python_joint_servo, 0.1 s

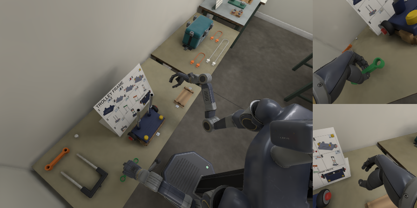R joints 15 24 19 98 24 -79 18, 559 -330 160, 37 52 -77, 82 -58 0, 34, tips 15 22 125, 24 71 125, 6 72 125, -10 40 66, -22 39 60. L joints -41 -8 51 113 7 -61 -9, 452 276 50, 16 11 -98, -99 0 -16, 11, tips 15 -32 124, 24 -58 125, 6 -58 125, -10 -41 58, -21 -40 53. Torso joints 521. Base. Camera 345 329 1016, 21 -45 -87, -81 -57 10
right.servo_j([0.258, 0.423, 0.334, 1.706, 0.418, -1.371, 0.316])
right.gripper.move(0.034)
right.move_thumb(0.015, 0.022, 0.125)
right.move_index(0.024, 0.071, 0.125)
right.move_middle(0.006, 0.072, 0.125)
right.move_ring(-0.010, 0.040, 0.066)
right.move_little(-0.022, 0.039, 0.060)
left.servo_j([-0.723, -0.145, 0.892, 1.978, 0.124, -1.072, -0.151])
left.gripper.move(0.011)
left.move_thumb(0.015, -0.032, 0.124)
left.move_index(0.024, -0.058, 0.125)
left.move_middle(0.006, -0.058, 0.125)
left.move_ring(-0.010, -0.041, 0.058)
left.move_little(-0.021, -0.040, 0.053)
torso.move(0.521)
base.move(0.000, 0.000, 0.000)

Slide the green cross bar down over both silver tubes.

right.move_little(-0.022, 0.039, 0.059)
left.servo_j([-0.743, -0.008, 0.875, 2.062, 0.013, -1.246, -0.152])
left.gripper.move(0.000)
left.move_thumb(0.017, -0.048, 0.119)
left.move_index(0.022, -0.050, 0.123)
left.move_middle(0.006, -0.051, 0.122)
left.move_ring(-0.010, -0.041, 0.057)
left.move_little(-0.021, -0.041, 0.052)
